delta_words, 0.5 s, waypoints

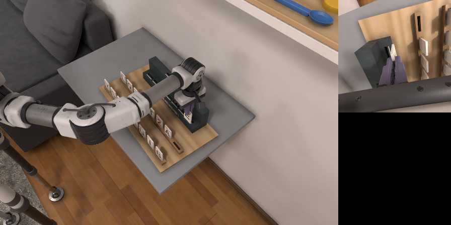R 74 838 625, 0 100 0, -82 0 -58, 5. Base. Camera 987, 0 81 59, 100 0 0

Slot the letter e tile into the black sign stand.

R right 14 down 21 away 28 tipaway 0 close 5 B500500500
